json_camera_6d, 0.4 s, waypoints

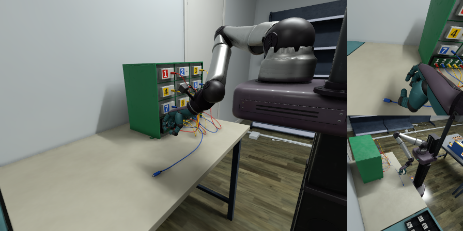R -25 71 647, -42 91 2, -55 -27 79, 12, tips 17 28 106, 17 66 107, 7 43 74, -10 41 66, -21 39 60. Base. Camera 418, -3 -95 -31
{"arm": {"position": [-0.025, 0.071, 0.647], "rotation": [-0.721, -0.325, -0.611, -0.549, -0.270, 0.791], "gripper": 0.012, "thumb": [0.017, 0.028, 0.106], "index": [0.017, 0.066, 0.107], "middle": [0.007, 0.043, 0.074], "ring": [-0.010, 0.041, 0.066], "little": [-0.021, 0.039, 0.060]}, "base": [0.000, 0.000, 0.000]}

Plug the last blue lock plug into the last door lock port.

{"arm": {"position": [-0.051, 0.203, 0.645], "rotation": [-0.647, -0.296, -0.702, -0.661, -0.241, 0.711], "gripper": 0.012, "thumb": [0.017, 0.028, 0.106], "index": [0.017, 0.067, 0.107], "middle": [0.007, 0.043, 0.074], "ring": [-0.010, 0.041, 0.066], "little": [-0.021, 0.039, 0.060]}, "base": [0.000, 0.000, 0.000]}
